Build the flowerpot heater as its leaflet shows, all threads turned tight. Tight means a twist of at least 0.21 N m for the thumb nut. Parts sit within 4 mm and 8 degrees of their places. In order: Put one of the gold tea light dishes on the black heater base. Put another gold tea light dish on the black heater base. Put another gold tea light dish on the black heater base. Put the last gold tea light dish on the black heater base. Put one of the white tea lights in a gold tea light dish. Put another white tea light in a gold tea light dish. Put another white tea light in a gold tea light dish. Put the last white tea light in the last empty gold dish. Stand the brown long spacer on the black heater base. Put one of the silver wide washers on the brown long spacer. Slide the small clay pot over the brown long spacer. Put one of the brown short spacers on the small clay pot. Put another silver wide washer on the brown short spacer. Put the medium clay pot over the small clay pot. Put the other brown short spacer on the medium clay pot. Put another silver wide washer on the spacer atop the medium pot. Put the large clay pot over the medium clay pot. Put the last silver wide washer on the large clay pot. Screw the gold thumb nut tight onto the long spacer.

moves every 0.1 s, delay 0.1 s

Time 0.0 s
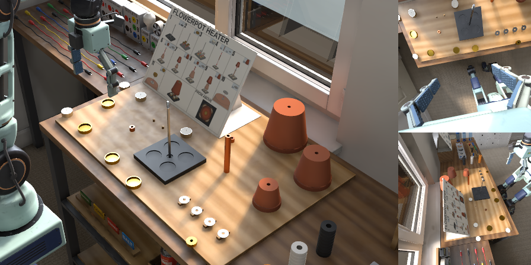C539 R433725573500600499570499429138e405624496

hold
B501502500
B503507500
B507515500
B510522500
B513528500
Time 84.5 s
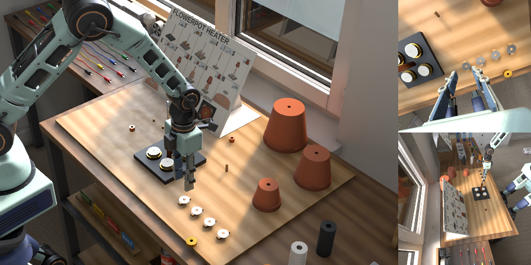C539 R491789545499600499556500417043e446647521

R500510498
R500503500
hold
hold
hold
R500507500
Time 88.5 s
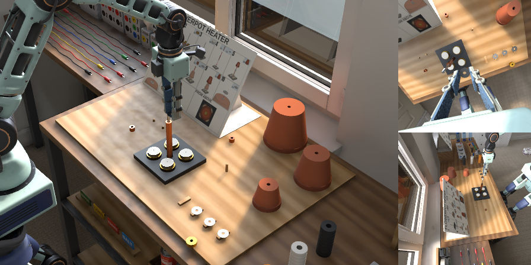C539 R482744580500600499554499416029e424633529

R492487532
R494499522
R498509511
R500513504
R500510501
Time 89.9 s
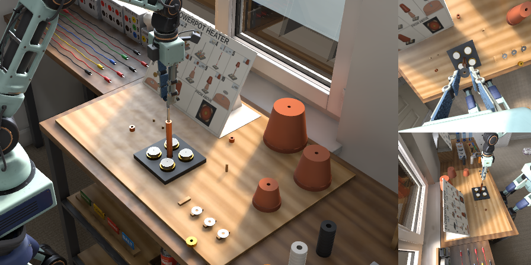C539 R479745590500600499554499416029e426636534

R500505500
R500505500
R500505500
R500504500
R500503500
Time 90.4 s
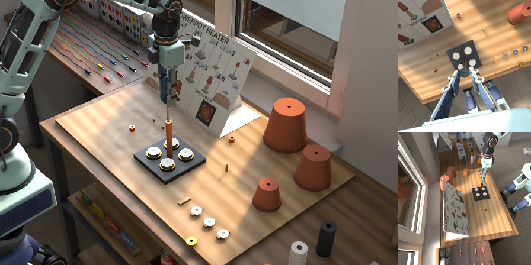C539 R479748590500600499554499416029e427636535

hold
hold
hold
R500512500e506503499
R500525500
R500532500500500500500
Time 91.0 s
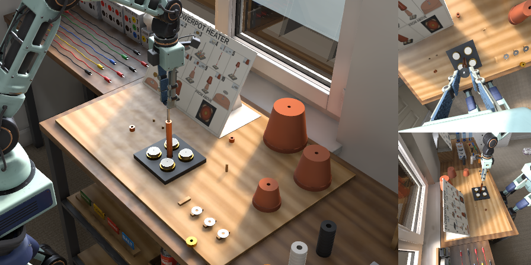C539 R479752590500600499554499416029e429638535

R500533500
R500525500
R500515500
R500506499
hold
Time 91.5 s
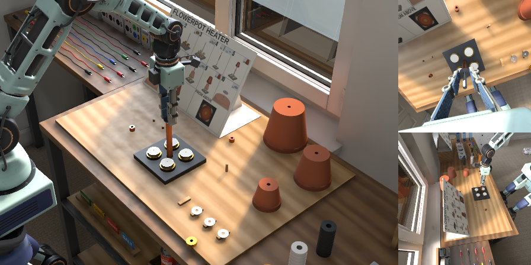C539 R479765590500600499554499416029e433642538

R500500500
hold
hold
R500500500500500500512
hold
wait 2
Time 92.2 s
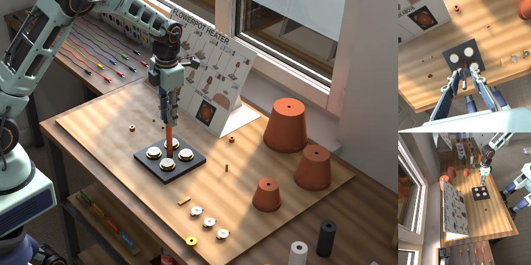C539 R479765590500600499554499416041e433642538

hold
hold
R501491500
R503484501500500500504
R510485504
R520492507500500500508
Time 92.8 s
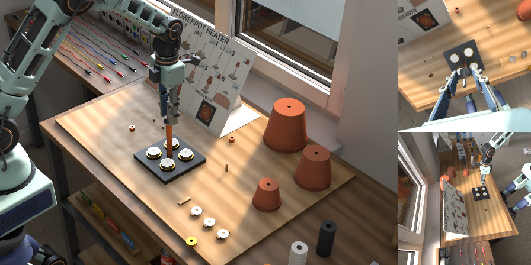C539 R480761590500600499554499416044e432641538

R532498503
R542500496500500500505
R547502486
R545505477500499500508
R542507471
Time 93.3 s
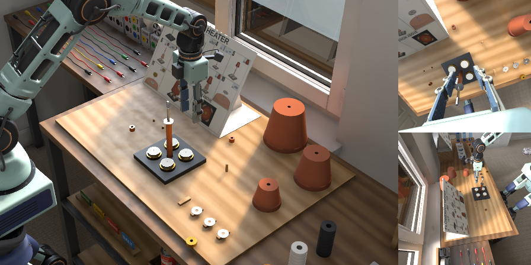C539 R500760588499600499554499416056e443650537

R539508467501499499506
R537509465501499499500
R534509464500499499505e518514482
R534510463
R535510462500500499508
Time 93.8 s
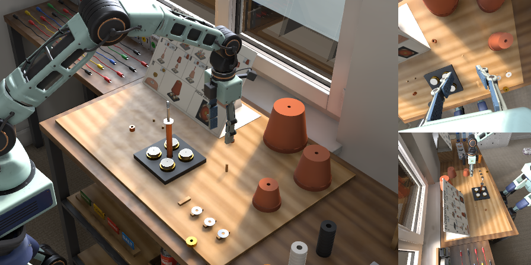C539 R520765569500600499556500417070e454658528

R535511465
R536513466500499500507
R536514468
R537515469500500499504
R533516477
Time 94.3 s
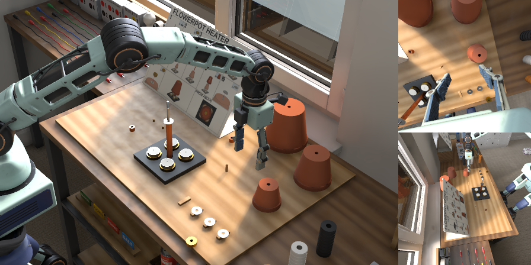C539 R540771550499600500557500418085e464673522

R525515487
R515514494
R507512498
R502507500
hold
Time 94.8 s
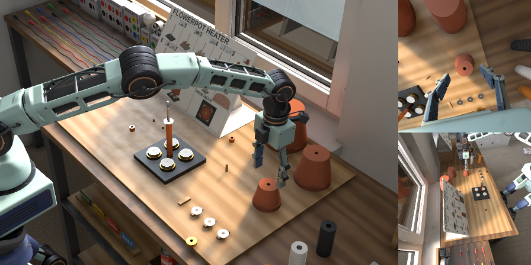C539 R549779545500600500556500417087e469684522

R500500501
hold
hold
hold
R500508500
R501517500
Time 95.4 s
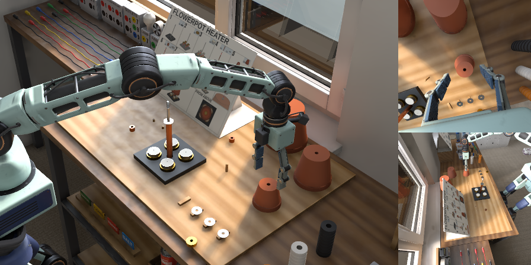C539 R549779545500600500556500417087e469684522

R501522501
R500522501
R500516500
R500510499
hold
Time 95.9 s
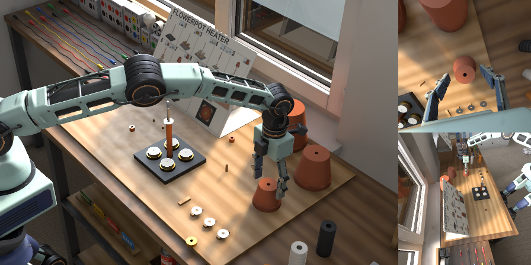C539 R550789545500600500556500417087e470689522

R500501500
hold
R500500500500500500469
hold
hold
hold
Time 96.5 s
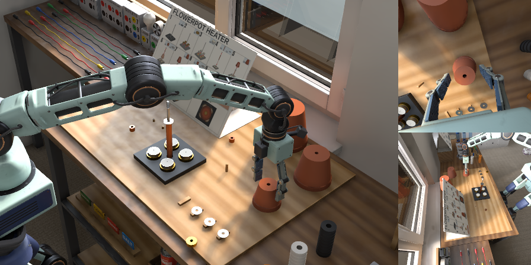C539 R550790545500600500556500417074e470690522

hold
hold
hold
R500500500500500500492
hold
hold
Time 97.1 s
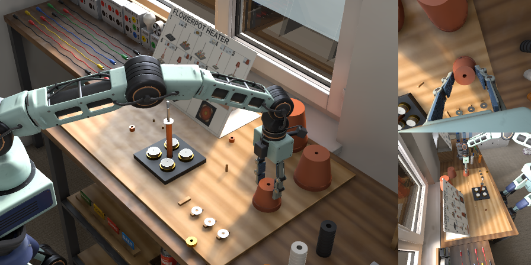C539 R550790545500600500556500417060e470690522

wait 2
R499489501
R497478502
R488470507
R478469514
R471466519
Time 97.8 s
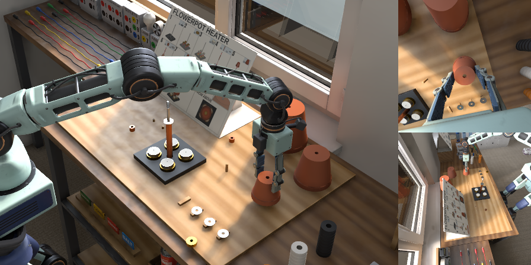C539 R546781547500600500556500417060e466678523

R468464521
R466463521500501501500
R465464522e476464502
R464465522
R465465522
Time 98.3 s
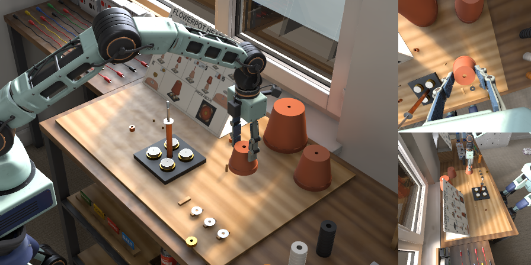C539 R528762559501600500556499417060e453656525

R465465523500501501500
R464465524
R463466523
R463468523
R463469523
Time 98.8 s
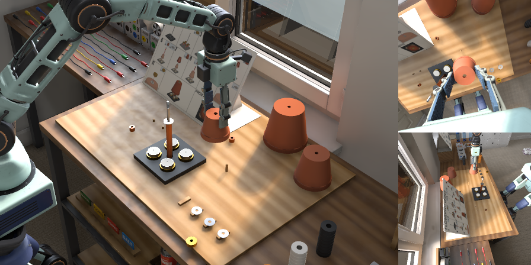C539 R509743571501600500555499416060e437641527

R461469525500501501500
R460472526
R461475525
R464481523
R467487521
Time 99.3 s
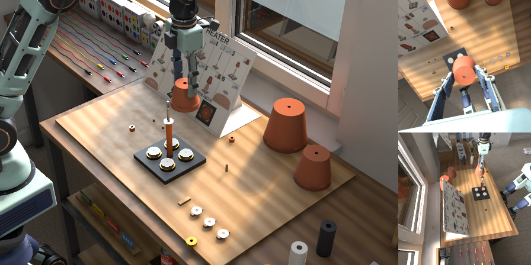C539 R488728585500600500554499416060e423633530

R478499514
R489510507
R496525503
R499536501e512507503
R500538500
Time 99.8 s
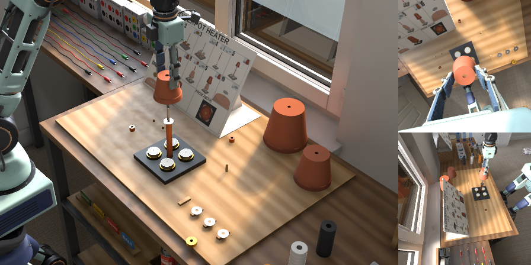C539 R479734590500600499554500416060e423634531

R500532500
R499523500
R500515499
R500506499
R500502500
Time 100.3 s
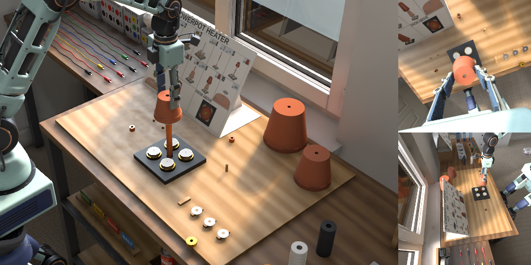C539 R479748590500600500554500416060e427636533

hold
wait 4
R500500500
R500502500
R500504500
R500505500
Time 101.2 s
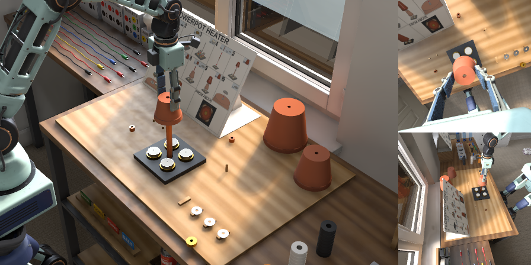C539 R479749590500600500554500416060e428637534

R500505500
R500505500
R500504500
hold
hold
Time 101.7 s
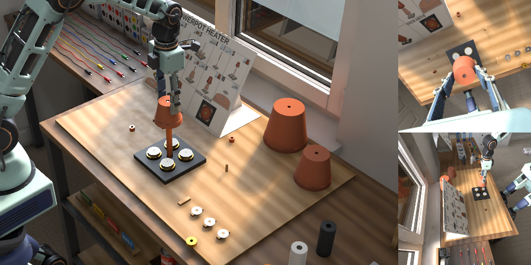C539 R479752590500600500554500416060e429637534

hold
R500511500
R500524500
R500533500
R500532500
R499525499
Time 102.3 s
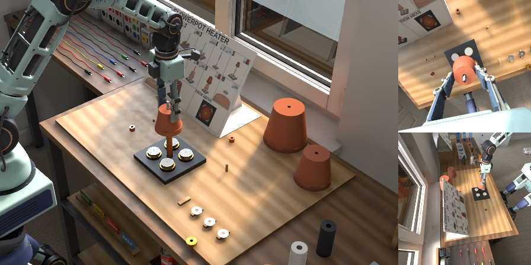C539 R479762590500600499554500416060e433642537

R500515499
R500505500
hold
hold
hold
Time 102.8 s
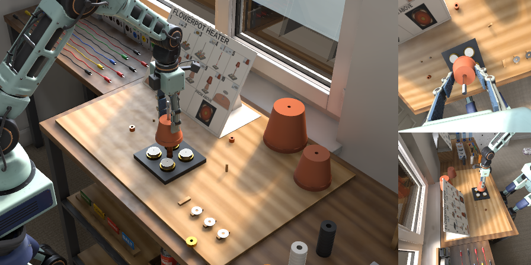C539 R479768590500600500554500416060e435643539

R500500500500501500520
hold
hold
hold
hold
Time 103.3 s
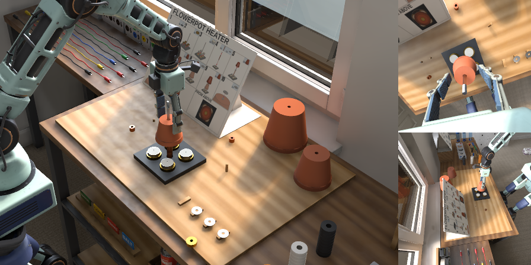C539 R479768590500600500553500415081e435643539

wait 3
R500490500
R499479500
R496470499
R491470499500499500496
R482482499
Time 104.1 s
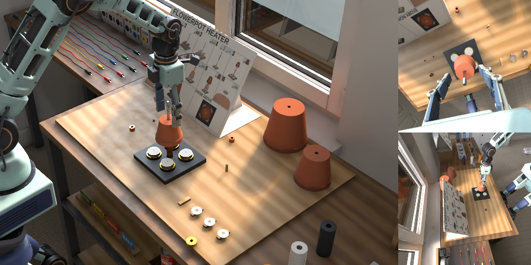C539 R478758590500600500554500416081e429638535

R473497498499500500488
R464508502
R457514507500500500488
R456519513500499500500e493499508
R461522519500499500488
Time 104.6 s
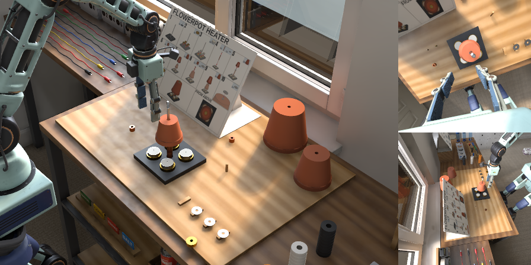C539 R460760592501600499554499416059e421634537

R467525527500499501500
R473526534500499501493
R483526538
R489527541500500500491
R497525543500499500500
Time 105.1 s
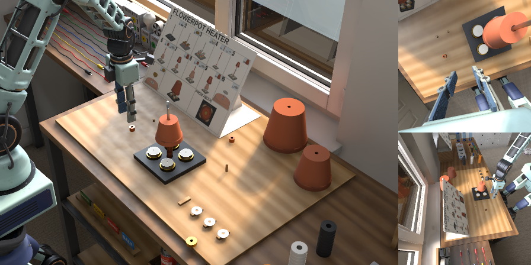C539 R446773609500600499555499417045e424643553

R502524542501499500492
R505524533
R504525525
R503523514
R502519505
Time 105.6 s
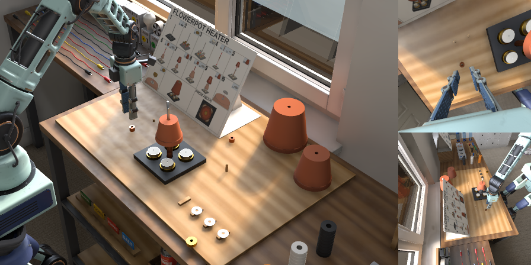C539 R447787627500600499556499417033e429658567

R501511501
hold
hold
hold
hold
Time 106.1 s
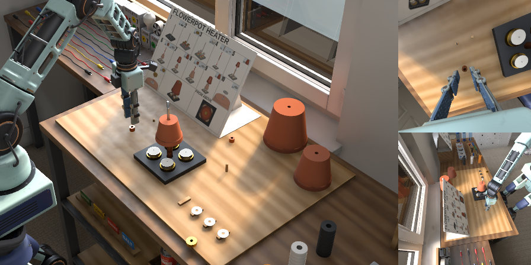C539 R448791627501600499556499417033e429659568

R499507499
R499515499
R500519499
R500518500
R500513500
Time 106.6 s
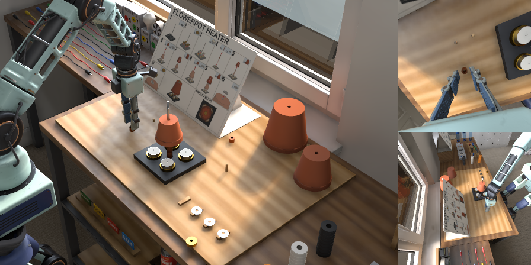C539 R447798627500600499556499417033e430664571

R500508500
hold
R500501500
R500500500500500500479
hold
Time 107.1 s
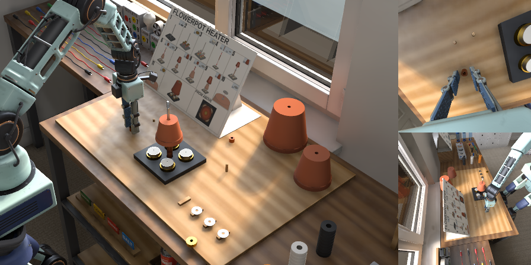C539 R447801627501600499556499417033e431665572

hold
hold
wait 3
R500500500500500500490
hold
hold
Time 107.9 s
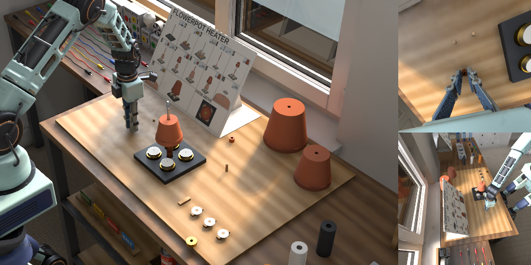C539 R447801627501600499556499417017e431665572

hold
hold
R500490500
R502480499
R506472493
R511470487
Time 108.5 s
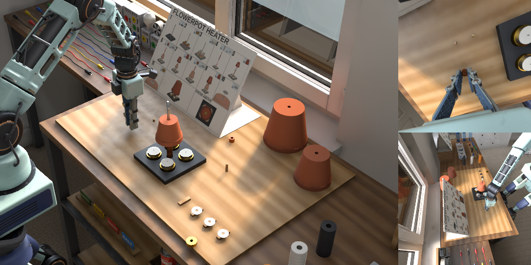C539 R448795627501600500556499417017e430660568

R516466482
R518461479e504477470
R520458477
R520459476499501501500
R520460478
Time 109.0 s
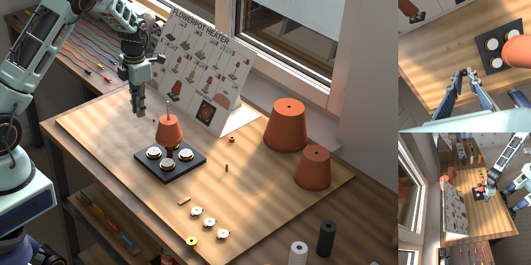C539 R457775616501600500556500417017e430647553

R520459477499501500500
R521459476
R520461476500501500500
R522462475
R523463474
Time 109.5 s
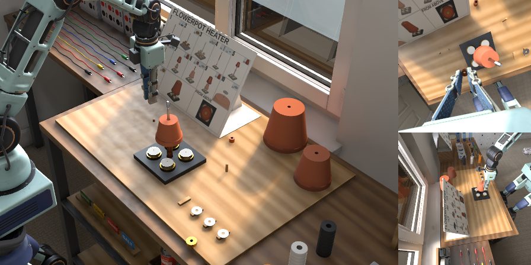C539 R468753603501600500554500416017e425637538

R523469475499501500500
R522476476
R516488482
R510498489
R505507495
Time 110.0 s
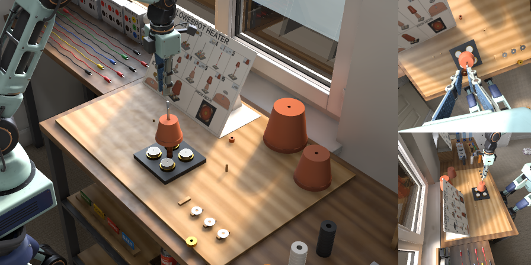C539 R478740591500600499554499416017e424634532

R502511498
R500509500
hold
hold
hold
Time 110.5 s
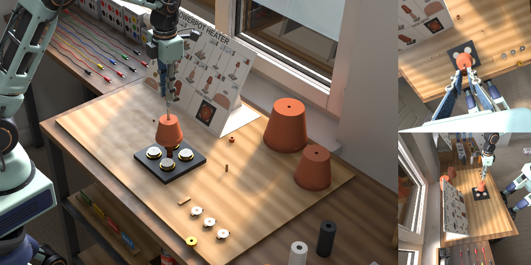C539 R479743590500600499554499416017e425635533

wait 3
R500501500
R500503500
R500504500
R500505500
R500505500
R500505500
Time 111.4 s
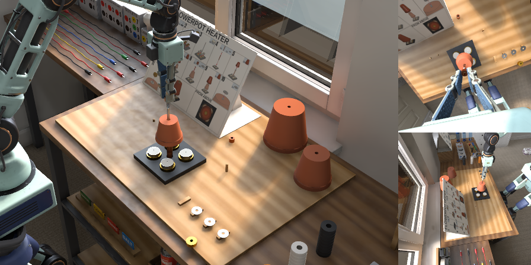C539 R479745590500600499554499416017e426636533

R500503500
hold
hold
R500511500
R500522500
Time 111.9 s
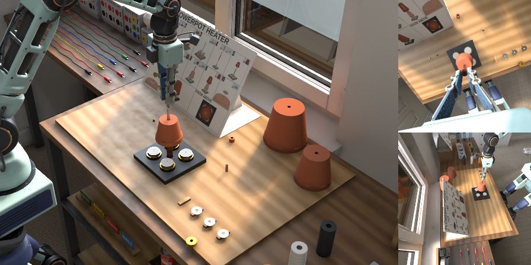C539 R479747590501600499554499416017e427636534

R501529500
R500530500
R500523500
R500514500
R500506499
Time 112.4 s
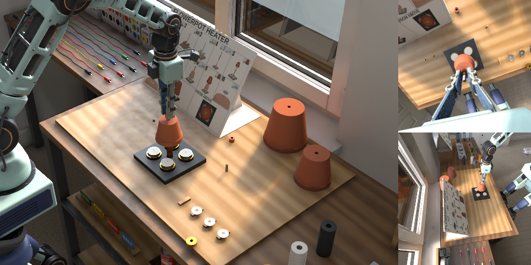C539 R479760590500600499554499416017e432640537

hold
R500500500
hold
hold
R500500500500500500512
hold
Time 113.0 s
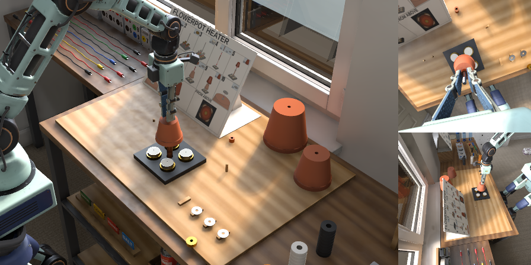C539 R479761590500600499554499416018e432640537

hold
hold
hold
hold
R500489500
R500476500
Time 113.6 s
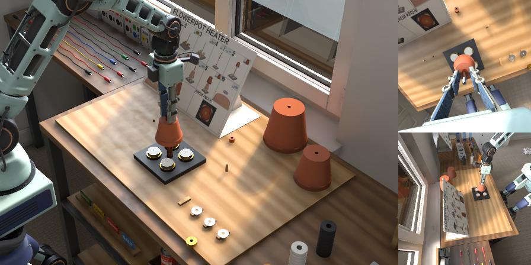C539 R479760590500600499554499416029e431640536

R500462499
R501454499e487488487
R502457496
R503469491
R505489485
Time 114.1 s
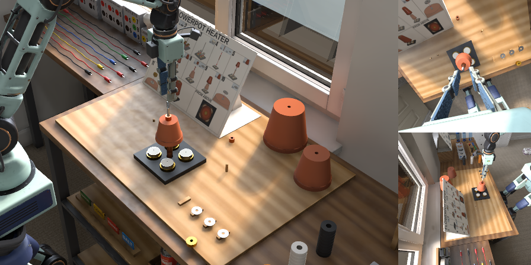C539 R480739588501600499554499416029e424634530

R509506479500500501505
R512522470
R514531465
R514534463
R514536462500499500505
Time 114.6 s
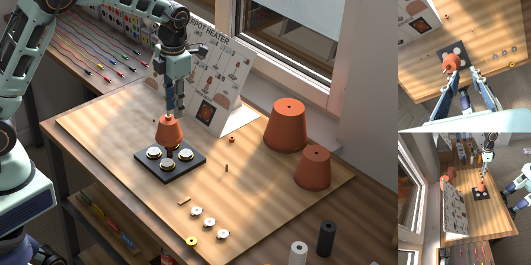C539 R486750572499600499554500416034e428635526

R514536463
R514537463
R514536465500499499500
R513536464500499499504
R513537464500499500500
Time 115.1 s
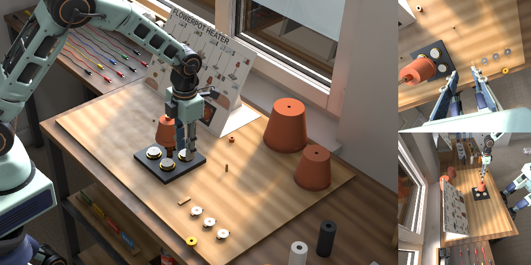C539 R493770552499600500555500417043e438640520

R514537465
R514536465499499500500
R512532469
R508526478
R504520488
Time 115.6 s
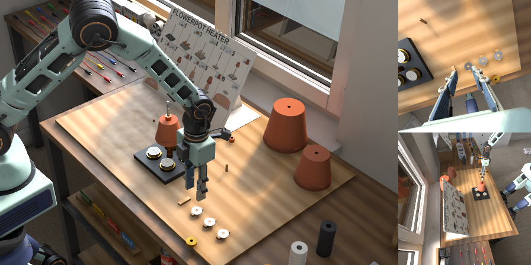C539 R499789535498600500556501417043e449650515

R501510496
R500503500
hold
R500500500
hold
hold
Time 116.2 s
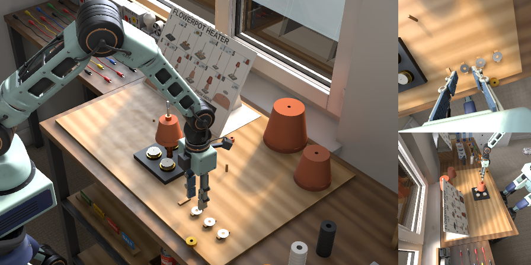C539 R499791534499600499556500417043e451652515

R500507500
R500515500
R500519500
R500517500
R500512501
